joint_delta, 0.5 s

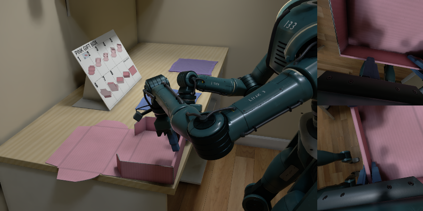R joints 26 8 -38 94 -136 94 -44, 413 12 828, -5 43 -90, 100 0 -5, 11. L joints 61 36 -73 95 80 -100 57, 412 158 879, -27 0 -96, 1 -100 0, 0. Torso joints 428. Base. Camera 221 987 1441, 25 -86 -44, -96 -27 -2

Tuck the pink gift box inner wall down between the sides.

R505497502491506505499497 L492497494489489511493503
